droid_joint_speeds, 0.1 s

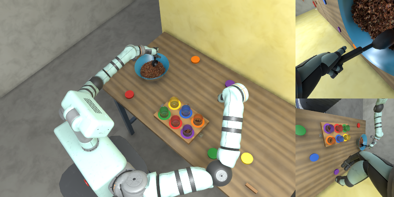R joints 82 54 -41 77 120 -104 -50, 617 -214 328, 61 -20 -77, -23 88 -41, 26, tips 13 20 104, 17 59 105, 4 59 105. L joints 41 44 -8 63 86 -38 -103, 709 421 153, 86 36 -37, -37 93 4, 0, tips 55 -81 66, 19 -34 51, 4 -36 46. Torso joints 266. Base. Camera 58 -500 1292, 26 49 -83, 76 -63 -13

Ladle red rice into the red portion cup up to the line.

[0.00, 0.00, 0.00, 0.01, 0.00, 0.00, 0.00, 0.68, 0.000, 0.000, 0.000, 0.000, 0.000, 0.000, 0.000, 0.000, 0.000, -0.09, -0.08, -0.06, 0.29, -0.54, 0.16, 0.63, 1.00, 0.000, 0.000, 0.000, 0.000, 0.000, 0.000, 0.000, 0.000, 0.000, 0.000, 0.000, 0.000, 0.00]
